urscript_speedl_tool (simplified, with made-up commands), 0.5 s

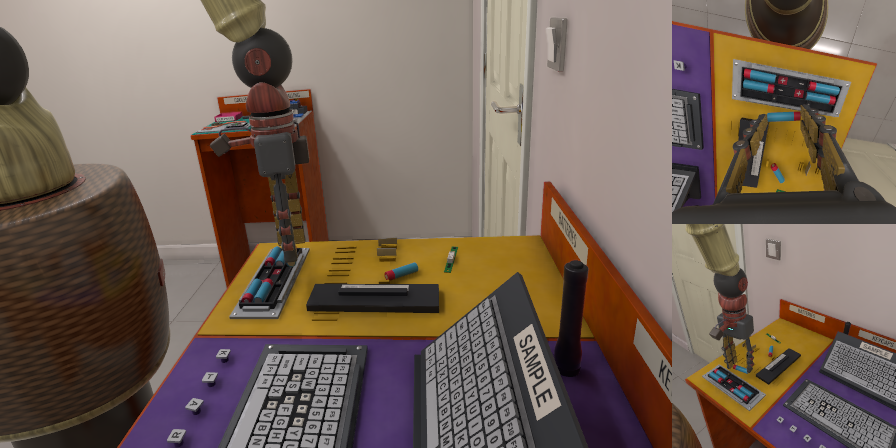R -108 319 708, 0 100 0, -7 0 100, 54. Camera 394, -4 39 92, 99 11 0

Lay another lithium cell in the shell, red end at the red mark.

speedl(in_tool([0.062, 0.023, 0.026, -0.01, -0.04, 0.40]), a=5)
rq_move(162)
